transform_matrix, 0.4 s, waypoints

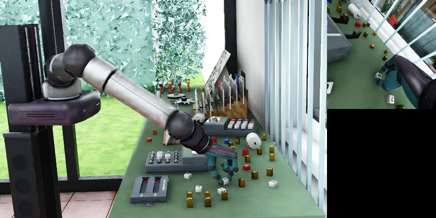R 677 -197 19, 13 9 -99, 81 57 16, 6, tips 15 31 124, 16 59 125, 6 44 71, -10 40 63, -21 39 57. Base. Camera 828 -1436 501, -25 95 -21, 97 25 -5
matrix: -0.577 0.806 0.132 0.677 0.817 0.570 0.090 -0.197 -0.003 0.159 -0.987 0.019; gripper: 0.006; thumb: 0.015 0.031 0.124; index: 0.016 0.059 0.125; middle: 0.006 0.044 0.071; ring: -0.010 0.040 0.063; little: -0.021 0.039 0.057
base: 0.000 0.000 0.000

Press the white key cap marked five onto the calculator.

matrix: -0.337 0.930 0.149 0.650 0.942 0.333 0.053 -0.173 -0.001 0.158 -0.987 0.059; gripper: 0.000; thumb: 0.016 0.041 0.121; index: 0.017 0.049 0.122; middle: 0.006 0.044 0.066; ring: -0.010 0.041 0.059; little: -0.021 0.039 0.054
